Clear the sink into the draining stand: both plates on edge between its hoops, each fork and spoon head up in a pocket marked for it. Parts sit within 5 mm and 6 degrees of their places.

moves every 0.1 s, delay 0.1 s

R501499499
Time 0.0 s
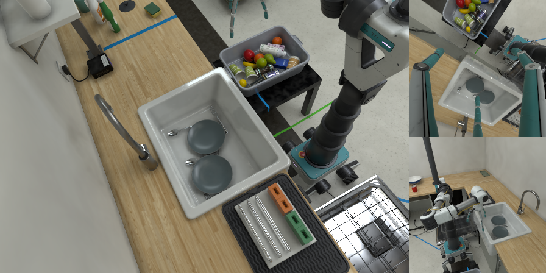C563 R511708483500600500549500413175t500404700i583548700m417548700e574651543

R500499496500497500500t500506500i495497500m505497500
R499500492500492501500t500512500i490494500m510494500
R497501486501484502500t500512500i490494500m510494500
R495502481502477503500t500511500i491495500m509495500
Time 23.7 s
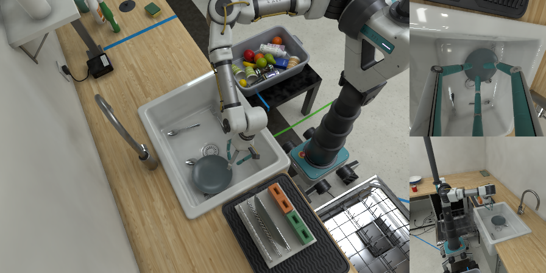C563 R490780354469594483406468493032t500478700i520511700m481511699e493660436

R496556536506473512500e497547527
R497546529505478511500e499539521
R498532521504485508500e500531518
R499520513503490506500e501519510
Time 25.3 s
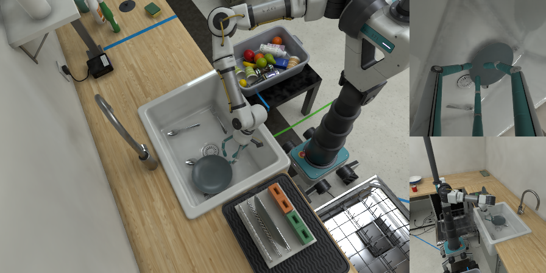C563 R487803368461589478422455456032t500478700i520511700m481511699e493676444

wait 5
R499508499500499500500
R496519497
R495529496
R495531495
R494527495500500501500
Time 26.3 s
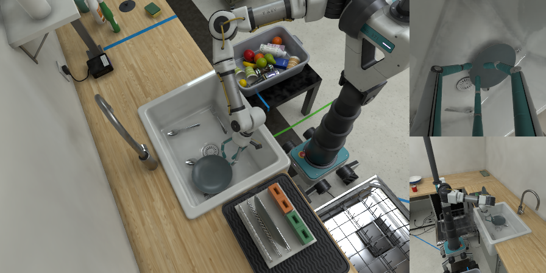C563 R486808367461589478422455456032t500478700i520511700m481511699e493680443

R492521494
R490514493
R488507493
R488504493
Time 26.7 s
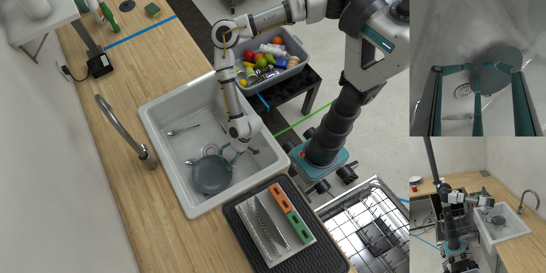C563 R483817365460589478423455456032t500478700i520511700m481511699e495686439

R489502493
R493501495
hold
hold
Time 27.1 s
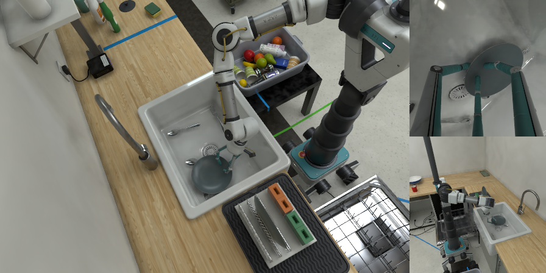C563 R479818363460589478423455456033t500476700i520511700m481511699e495687437

R500498499t500502499
hold
Rt500503499
hold
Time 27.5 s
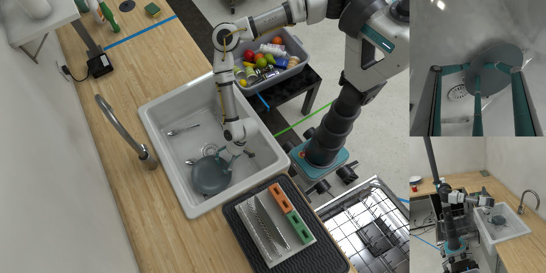C563 R478818363460589478423455456033t500477699i520511700m481511699e495687437

Rt500501500i497498500m502499500
Rt500499500i495497500m504498500
Rm504498500
Ri495497500m504498500
Ri496497500m504498500
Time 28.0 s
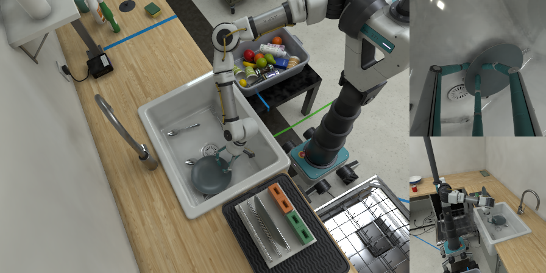C563 R478818362460589478423454456028t500475700i515509700m484510699e495687437

Ri495497500m504497500
Ri495497500m504497500
Ri495498500m504498500
Ri495497500m504498500
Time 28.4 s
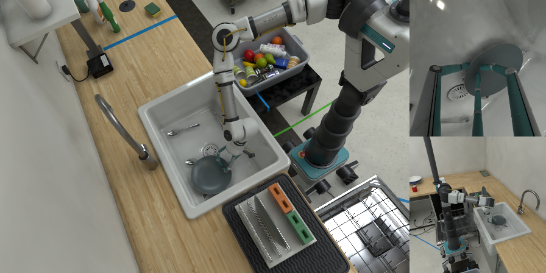C563 R478818363460589478423454456019t500475700i509505700m489506699e495687437

Ri495497500m504498500
Ri496497500m504498500
Rm504498500
Rm504497500
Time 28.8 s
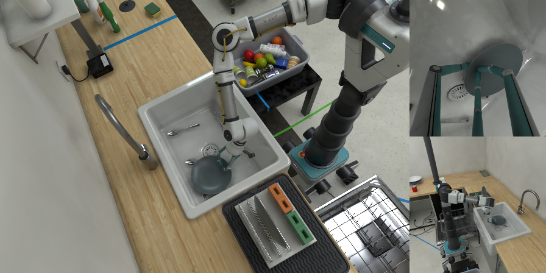C563 R478818362460589478423454456013t500475700i505503700m494504700e495687437

Rt500507498i490494495m508495496
Rt500521493i474484486m524486487
Rt500533487i460477474m537479476
Rt500535486i458475472m540478474
hold
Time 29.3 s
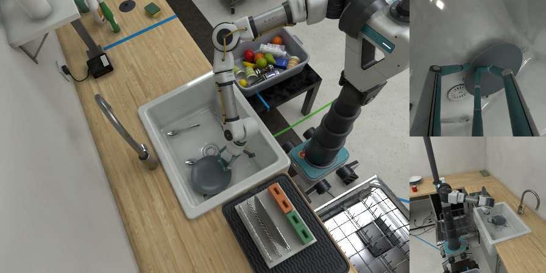C563 R478818362460589477423454456007t500478698i503502699m497501698e495687437

hold
Rm538479476
R502501500501500498500
hold
R501500500
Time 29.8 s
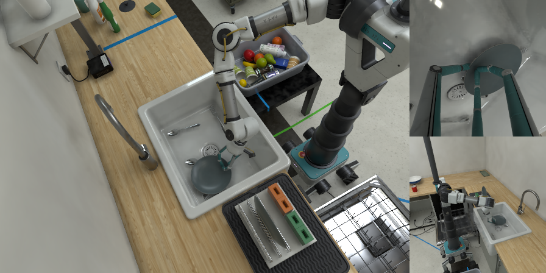C563 R478818362459588477424453456006t500479698i503502699m497500697e495687438

R501497500
R500492499
R499485499
R497478497
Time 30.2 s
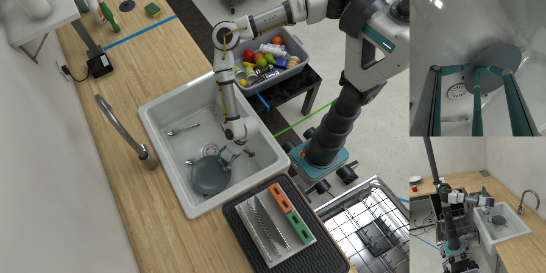C563 R478815362459588477423453456005t500480698i503502699m497500697e495685438

R494472496502500497500e496481508
R492467494503500495500e496482512
R490463493504500493500e496479513
R487458492505500492500t500530488
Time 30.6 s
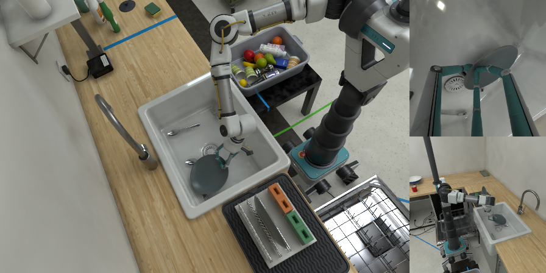C563 R475806361463590479422457455003t500482697i502500698m496498697e493679441

R484455490506500489500
R481452488508500487500
R479450486508500484500t500527489
R478447485509500483500
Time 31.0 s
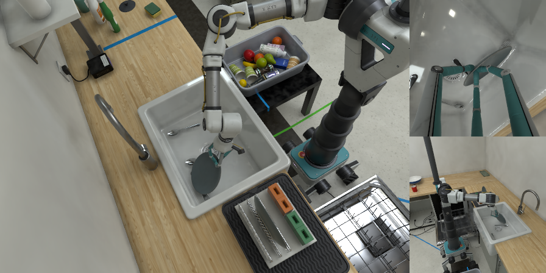C563 R470793359473595485417469453001t500485696i502500698m496498697e493672442

R479444485509500482500
R481441485509501483500
R486441487506508486500t500524491
R492441490504516490500t500523492m540481475
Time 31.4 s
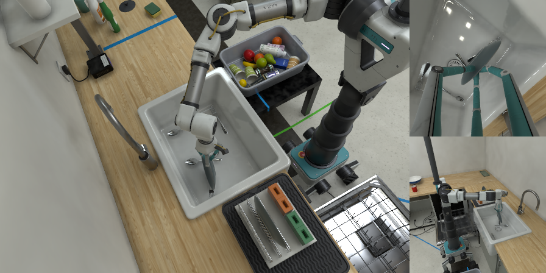C563 R463772354495600497412494453000t500488694i502500699m496499698e493668435

R498446493501524494500
R501451495500528497500
R504456496499530499500
R504457495499531500500e502476502
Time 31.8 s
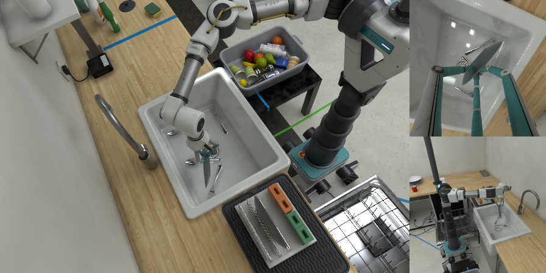C563 R463757352500600499403500477000t500488695i501500699m495499698e494663434

R504457495499531500500
R504458496499531500500
R504459495499531500500
R504459495499531499500
